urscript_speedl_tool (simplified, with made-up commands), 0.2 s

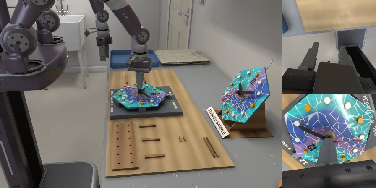R -5 429 917, 0 100 -1, -96 0 26, 0. L -201 401 1229, 0 100 0, -18 0 -98, 51. Base. Camera 530, 0 46 89, 100 0 0

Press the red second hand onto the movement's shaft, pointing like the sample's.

right: speedl(in_tool([0.004, -0.005, -0.048, 0.00, 0.01, 0.00]), a=5)
right: rq_move(254)
left: speedl(in_tool([0.005, -0.002, 0.002, 0.00, -0.01, 0.00]), a=5)
left: rq_move(118)
set_base([0.000, 0.000, 0.00])
